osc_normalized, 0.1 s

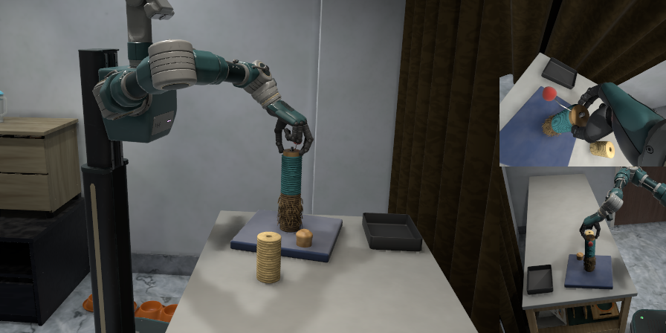R 530 -39 262, 1 0 -100, 100 -2 1, 42, tips 15 17 124, 24 74 125, 6 75 126, -10 40 66, -21 39 60. Base. Camera 817 -1364 574, -29 92 -26, 95 30 1

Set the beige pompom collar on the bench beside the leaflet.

[0.000, 0.000, 0.000, 0.000, 0.000, 0.000, 0.45, 0.000, 0.014, -0.002, 0.000, 0.000, 0.000, 0.000, 0.000, 0.000, 0.000, 0.000, -0.007, 0.000, 0.000, 0.000, 0.000, 0.000, 0.000]
